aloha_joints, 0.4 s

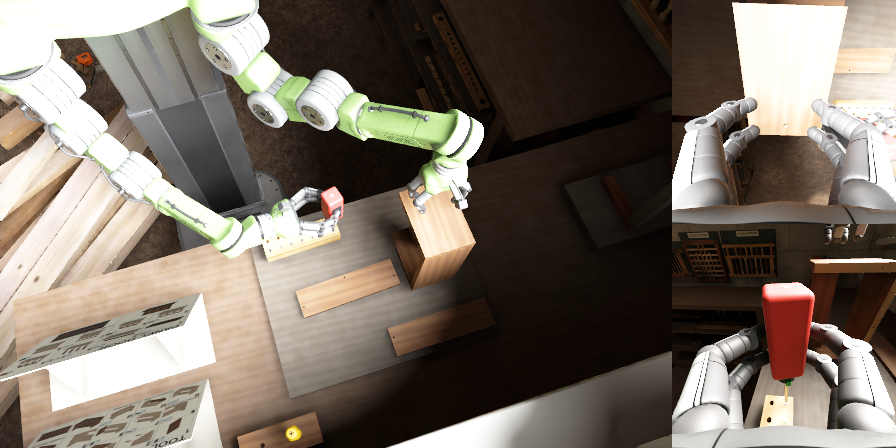R joints -39 -8 45 63 92 -71 37, 383 308 1036, -9 98 -17, 100 10 1, 35, tips 19 -23 145, 18 28 146, -18 28 146, -18 -23 144. L joints 39 31 81 5 70 -160 121, 483 529 1149, 0 1 -100, 1 -100 -1, 60, tips 19 38 147, 18 -38 146, -18 -38 147, -18 38 147. Torso joints 753. Base. Camera 901 188 2208, -37 10 -92, 30 95 -2
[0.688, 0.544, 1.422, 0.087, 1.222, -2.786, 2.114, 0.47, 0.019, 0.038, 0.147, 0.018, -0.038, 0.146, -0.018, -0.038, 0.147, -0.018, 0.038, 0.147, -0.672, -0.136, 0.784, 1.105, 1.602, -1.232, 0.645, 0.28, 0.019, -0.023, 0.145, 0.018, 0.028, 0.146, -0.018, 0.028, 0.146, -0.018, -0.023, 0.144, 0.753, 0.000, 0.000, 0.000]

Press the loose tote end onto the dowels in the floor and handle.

[0.688, 0.548, 1.415, 0.089, 1.221, -2.784, 2.112, 0.48, 0.019, 0.038, 0.146, 0.018, -0.038, 0.146, -0.018, -0.038, 0.147, -0.018, 0.037, 0.147, -0.674, -0.130, 0.769, 1.094, 1.606, -1.225, 0.627, 0.16, 0.019, 0.015, 0.124, 0.016, -0.026, 0.113, -0.020, -0.026, 0.114, -0.020, 0.026, 0.110, 0.753, 0.000, 0.000, 0.000]
